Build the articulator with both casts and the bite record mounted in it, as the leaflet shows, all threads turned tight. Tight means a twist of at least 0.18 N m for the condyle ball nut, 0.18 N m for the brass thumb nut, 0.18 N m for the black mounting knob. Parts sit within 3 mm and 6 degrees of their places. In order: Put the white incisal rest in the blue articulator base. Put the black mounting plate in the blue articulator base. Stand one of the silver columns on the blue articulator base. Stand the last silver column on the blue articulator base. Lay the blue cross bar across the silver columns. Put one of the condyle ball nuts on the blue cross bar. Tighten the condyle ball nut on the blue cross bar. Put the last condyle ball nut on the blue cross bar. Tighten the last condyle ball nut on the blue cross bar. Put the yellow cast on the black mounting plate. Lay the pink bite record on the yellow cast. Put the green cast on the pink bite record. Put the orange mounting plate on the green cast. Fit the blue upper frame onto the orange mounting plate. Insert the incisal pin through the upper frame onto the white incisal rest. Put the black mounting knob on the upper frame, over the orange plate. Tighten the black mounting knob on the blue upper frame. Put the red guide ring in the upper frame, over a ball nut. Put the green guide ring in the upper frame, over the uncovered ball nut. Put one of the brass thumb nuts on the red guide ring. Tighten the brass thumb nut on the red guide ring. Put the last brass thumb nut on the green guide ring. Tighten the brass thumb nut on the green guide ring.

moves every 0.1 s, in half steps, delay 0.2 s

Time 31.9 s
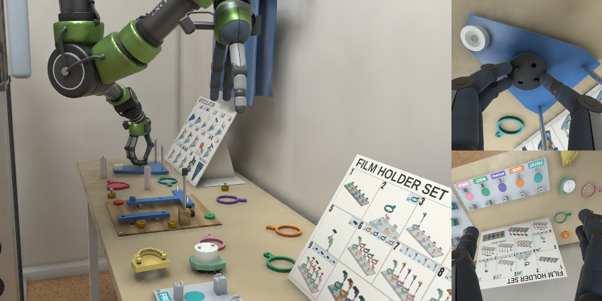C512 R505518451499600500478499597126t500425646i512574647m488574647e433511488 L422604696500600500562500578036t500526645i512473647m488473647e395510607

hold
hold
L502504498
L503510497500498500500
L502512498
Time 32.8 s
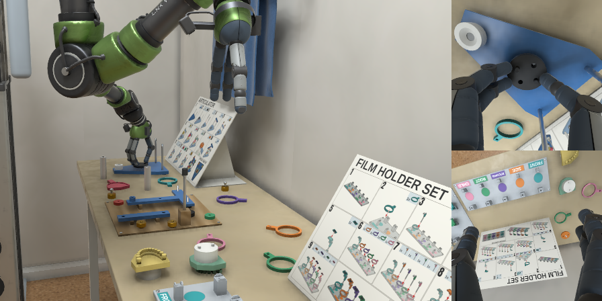C512 R505518451499600500478499597126t500425646i512574647m488574647e433511488 L423607696499600500562500579036t500526645i512473647m488473647e395510608

L498504498
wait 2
L498500498t500492498i500507498m500507498
L498498498t500498499i500502499m500502499
L498490498t500509500i500493500m500492500
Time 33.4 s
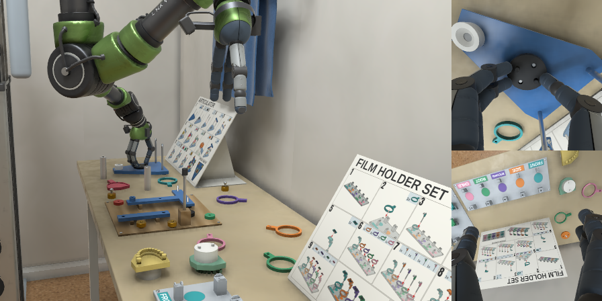C512 R505518451499600500478499597126t500425646i512574647m488574647e433511488 L423608696499600500562500579036t500526645i512473647m488473647e395509609

L498482498t500516500i500486500m500486500
L500474498t500516501i500486500m500486500
L500474498t500510500
L500482498
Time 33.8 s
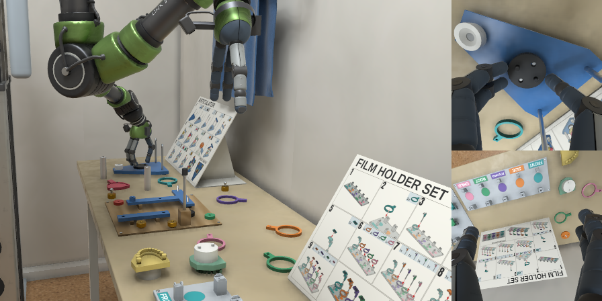C512 R505518451499600500478500597126t500425646i512574647m488574647e433511488 L423606696499600500562500579055t500537645i512464647m488465647e395510608

Lm500498500
hold
hold
L483488487500510500500t500496500i500504500m500504500
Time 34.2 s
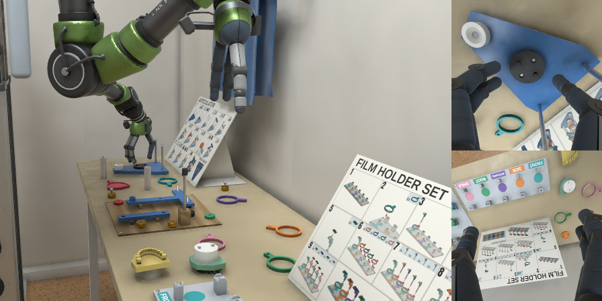C512 R505518451499600500478499597126t500425646i512574647m488574647e433511488 L423603696499600500562500579067t500543645i512459647m488459647e395510606

L467474468500522502500t500488500i500512500m500512500
L445456446498538502500t500488500i500512500m500512500
L430444431498548502500t500489500i500511500m500511500
L420436423497554503500t500497500i500503500m500503500
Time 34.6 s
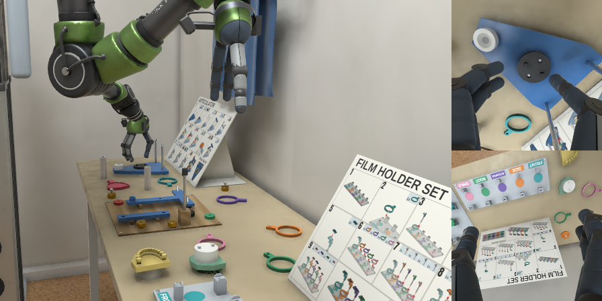C512 R505518451499600500478500597126t500425646i512574647m488574647e433511489 L420601693499600500568501574054t500536645i512465647m488465647e393510603

L417434420497554503500t500498500i500503500m500503500
L420436421495552505500t500498500
L425444426495546505500t500494499i500505499m500505499
L441466443495536503500t500498500i500501500m500502500
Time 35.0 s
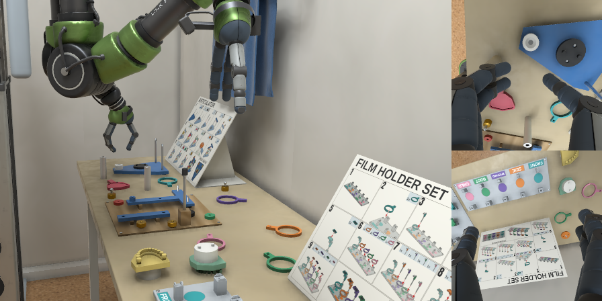C512 R505518451499600500478499597126t500425646i512574647m488574647e433511488 L406590679497600500588503548041t500530645i512472647m488472647e391511589

L459490462496522501500t500496499i500504499m500504499
L477504480496512501500t500501500i500499500m500499500
hold
Lt500502501
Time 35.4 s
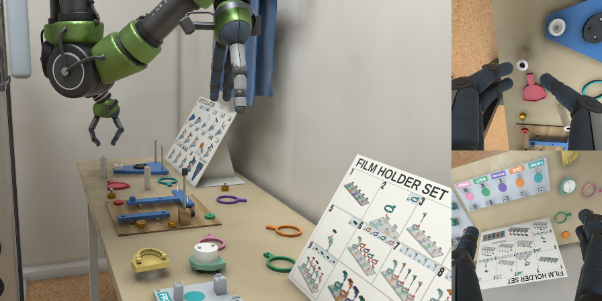C512 R505518451499600500478499597126t500425646i512574647m488574647e433511488 L396584670496600499595504529033t500526645i512475646m488475646e392510582

hold
hold
hold
L500518498
L499538496
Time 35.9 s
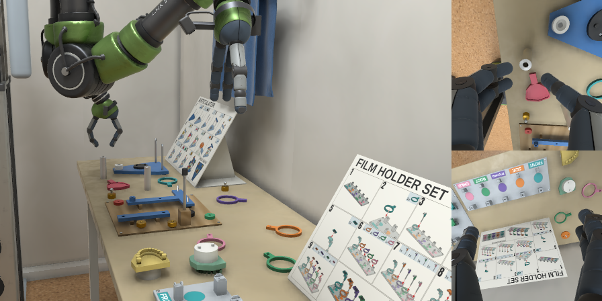C512 R505518451499600500478499597126t500425646i512574647m488574647e433511488 L396585669495600498596505528037t500528646i512474646m488474646e393510582

L499556496
L498560498
L498552498
L500538498
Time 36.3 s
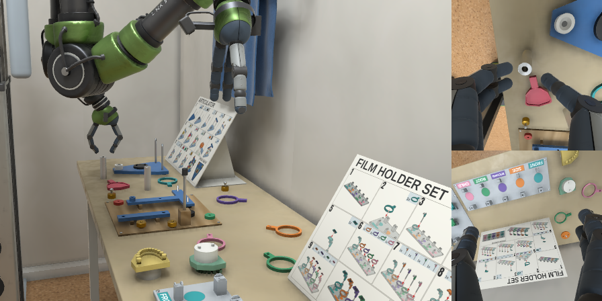C512 R505518451499600500478499597126t500425646i512574647m488574647e433511488 L396592669495600498596505528037t500528646i512474646m488474646e392511583

L500522498
hold
hold
hold
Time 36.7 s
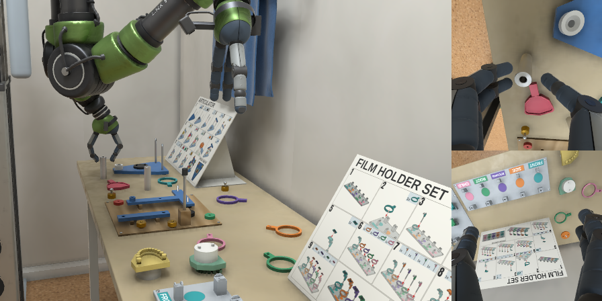C512 R505518451499600500478499597126t500425646i512574647m488574647e433511488 L396598669495600498596505528037t500528646i512474646m488474646e392511585

Lt500495500i500503501m500503501
Lt500488500i500511501m500511501
Lt500487500i500512500m500512500
Lt500497499i500503499m500503499
Lt500491496i500508497m500508497
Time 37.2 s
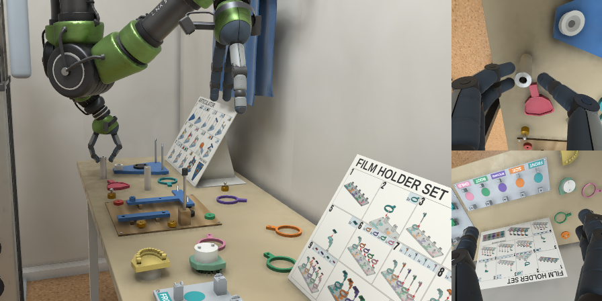C512 R505518451499600500478499597126t500425646i512574647m488574647e433511488 L396598669495600498596505528024t500520646i512479647m488479647e392511585

Lt500484493i500513495m500512495
L498498498m500512496
L498484500t500487495
L501468504500498500500i500512496m500511496
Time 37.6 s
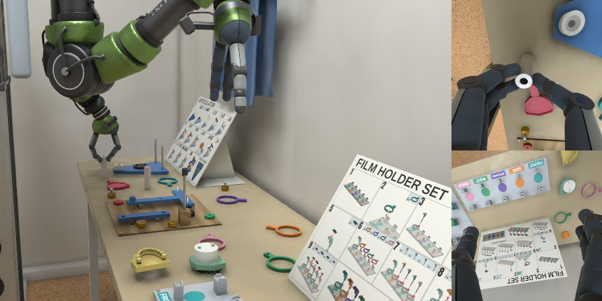C512 R505518451499600500478499597126t500425646i512574647m488574647e433511488 L396598669495600498596505528012t500514644i512484646m488485646e392511585

L514448517500492500500
L528432533500486500500t500487495i500513496
L542416550500480500500t500485494i500514495m500513496
L550406561500476500500t500483492i500516494m500515495
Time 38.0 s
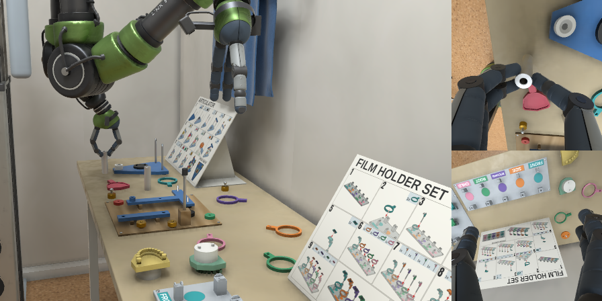C512 R505518451499600500478499597126t500425646i512574647m488574647e433511488 L397592671495600498595505531012t500514644i512484646m488485646e392511584

L556402568500474500500t500482492
L558404571500472500500m500515494
L564416578500470498500
L569432585502466498500
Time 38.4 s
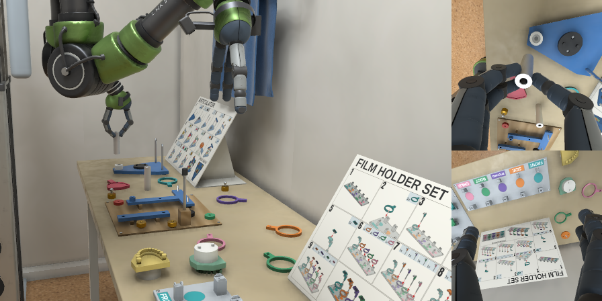C512 R505518451499600500478499597126t500425646i512574647m488574647e433511488 L406576682495600497589506544011t500513644i512485646m488486646e391511588

L575458592502466498500
L580480597500466498500
L583494599500466500500
L578498596502466500500
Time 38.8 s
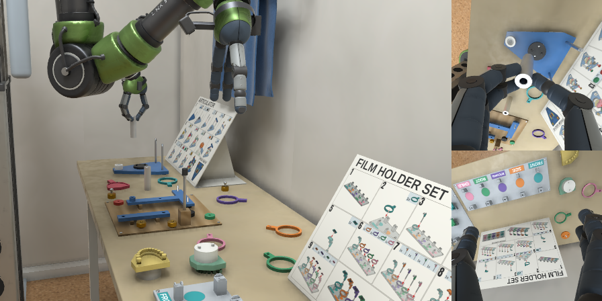C512 R505518451499600500478499597126t500425646i512574647m488574647e433511488 L419565697496600496578506562011t500513644i512485646m488486646e393511601

L564502578502472500500
L547504555502478500500
L525510529
L510514510502494500500
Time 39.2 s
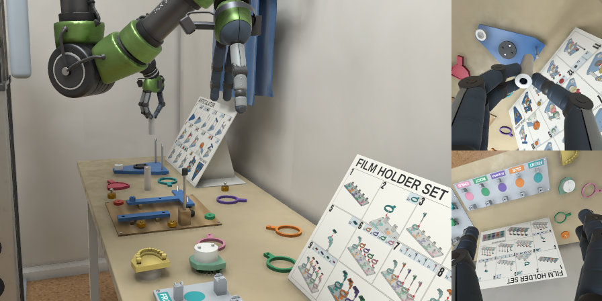C512 R505518451499600500478500597126t500425646i512574647m488574647e433511488 L433565714497600495565506576011t500513644i512485646m488486646e398507619

L500510500
L498504498
hold
hold
